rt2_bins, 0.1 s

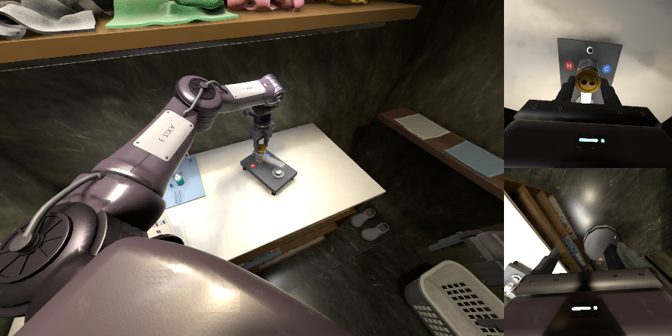R 356 -301 294, 0 0 -100, -87 -50 0, 110. L 650 276 152, 0 0 -100, 95 -32 0, 49. Base. Camera 124 36 687, 56 31 -77, 48 -88 0

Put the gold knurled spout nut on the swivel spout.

0 128 128 128 128 128 128 0 128 128 126 128 128 128 165 128 128 128
